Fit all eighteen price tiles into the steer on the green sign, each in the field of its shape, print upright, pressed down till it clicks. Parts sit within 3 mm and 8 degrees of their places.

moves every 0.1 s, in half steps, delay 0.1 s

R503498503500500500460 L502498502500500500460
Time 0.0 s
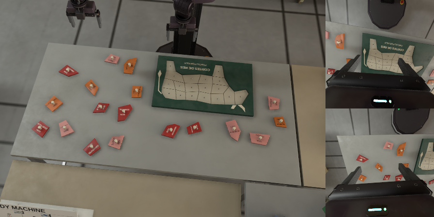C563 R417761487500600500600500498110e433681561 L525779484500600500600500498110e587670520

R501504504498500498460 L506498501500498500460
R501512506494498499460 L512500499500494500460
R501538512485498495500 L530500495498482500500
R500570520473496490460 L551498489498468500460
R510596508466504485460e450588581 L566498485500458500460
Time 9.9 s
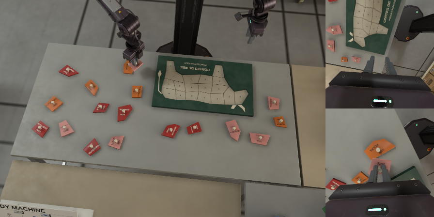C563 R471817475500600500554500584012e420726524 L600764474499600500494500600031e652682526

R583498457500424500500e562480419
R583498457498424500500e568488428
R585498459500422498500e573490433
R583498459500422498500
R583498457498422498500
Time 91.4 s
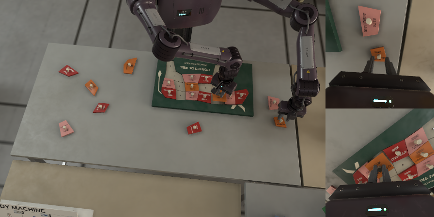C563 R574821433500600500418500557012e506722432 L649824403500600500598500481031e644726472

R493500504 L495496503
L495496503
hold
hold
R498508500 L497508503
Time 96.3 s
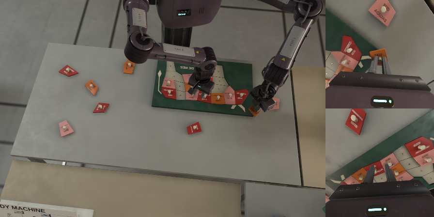C563 R544817431500600499415501552031e480717426 L612817413500600500541500409013e646719474

R371500490500492502500e385484515 L392498532500580500500e467488462
R371500492500492502500e387484525 L392498532500580502500e463488461
R373498491500492500500e387488537 L394500532500580502500
R373500491502492500500e384492548 L394500532500580500500
R373500489500492502500e386496560 L394498532500580500500
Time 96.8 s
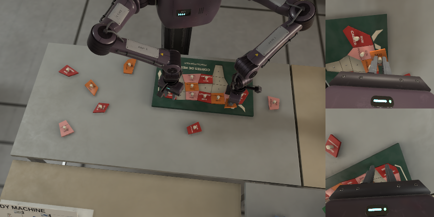C563 R509817428501600500411501545031e447713432 L583817422500600500465500406013e636715464

R373498489500492502500 L394498532500580500500
R375498491500494500500e397522582 L396500531500580500500
R375498489500494500500e403524591 L396500531500580502500
R373504489500492502500 L397504533500580502500
R375506491500492502500 L398506531500578500500
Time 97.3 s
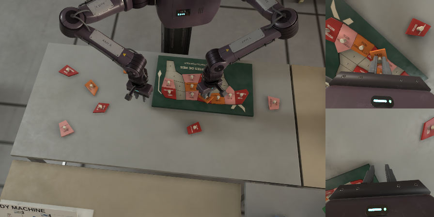C563 R474817424501600500408501539031e417716454 L554818430500600500410501457013e618713452

R375510491498492502500 L402508530500576500500
R377514490498492502500 L408510529500572502500e412494481
R381516492500492500500 L426508525498560502500
R390516492500492500500 L447504518498544500500
R408516494500494502500 L470502511500526500500
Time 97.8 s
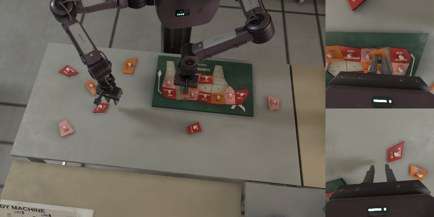C563 R440821422501600500405501532031e404723478 L529820438501600500402501521013e594712446

R433512494498496502500 L487502505500512502500
R462506496 L497502503
R484502500
hold
R498500502
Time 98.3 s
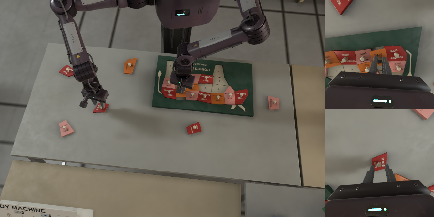C563 R426824420500600500405500530031e402725484 L526821438500600500405500530013e589712445

R501500504500498500500
hold
hold
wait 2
R504496501 L504498501
R506496501
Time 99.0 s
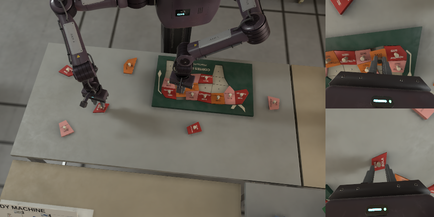C563 R426824420500600500404500529031e402726484 L526821438500600500405500530013e589712445

hold
hold
hold
R502508502 L503508503
R504518501 L503518503
R504522501 L502522502
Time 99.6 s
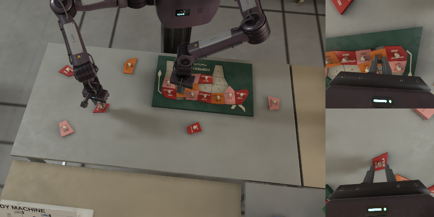C563 R427825420500600500404500529031e402725483 L526822438500600500404500530013e590713445

R502522500 L502520502
R502520502 L502512502
R503514503500500500470 L500504502
R501506504
R500500502
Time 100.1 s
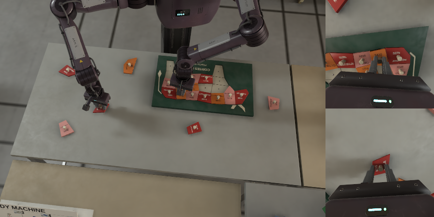C563 R428831420500600500404500529031e403725480 L527826438500600500405500530013e589716445

hold
hold
hold
hold
hold
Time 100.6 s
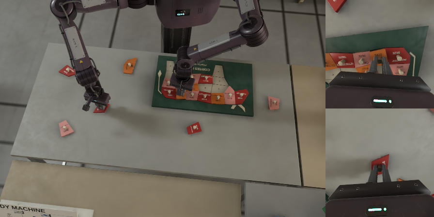C563 R427831420500600500404500529012e403725480 L526826438500600500405500530013e589716445

hold
L503500503
L503502503
L503506503
L500510502
L500514502
L502518502
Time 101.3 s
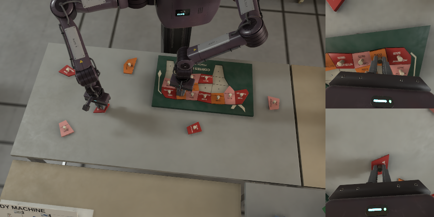C563 R427831420500600500404500529012e403725480 L526827438500600500404500530013e588716445

L504524501
L504530501
R502500500 L504532501
L504530501
L505520503
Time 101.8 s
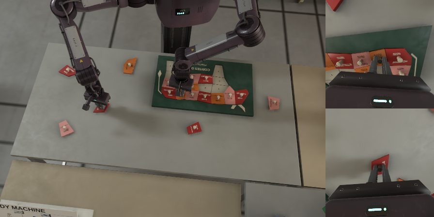C563 R427831420500600500404500529012e403725479 L526828438502600500404502529013e586717445

L505508503
L505508503
L505508503
hold
hold
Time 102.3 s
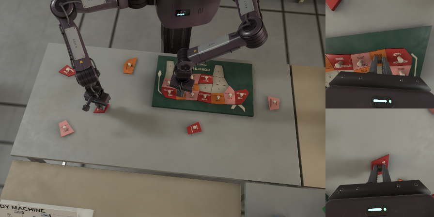C563 R427831420500600500404500529012e403725479 L526829438499600500404499530013e588718445

hold
hold
L503504503
hold
L505504503
hold
L503506503
hold
hold
L503504503
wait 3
L502504502
hold
L500506502
L499504504
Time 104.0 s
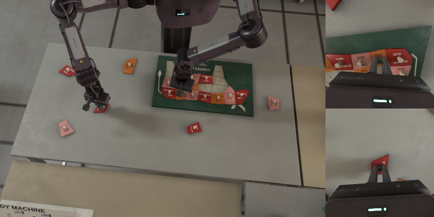C563 R427831420500600500404500529012e403725479 L526829438499600500404499530013e588718445

L501504504
hold
L502504508
L504504507
L506506507
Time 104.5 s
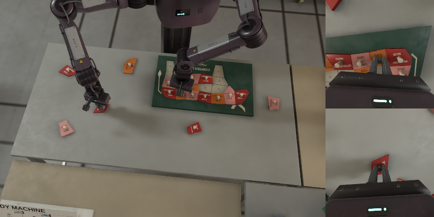C563 R427831420500600500404500529012e403725479 L526829438500600499404500529013e588718445

hold
L508504507
L507504505
hold
L509506502
L508506500
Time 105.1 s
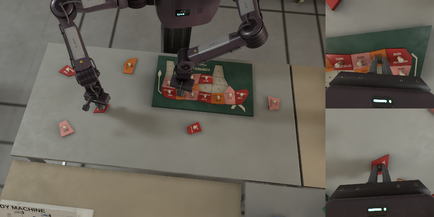C563 R427831420500600500404500529012e403725479 L527829438499600500404499530013e589718445

L506504501
L506504499
L505506497
L503506497
L502504498
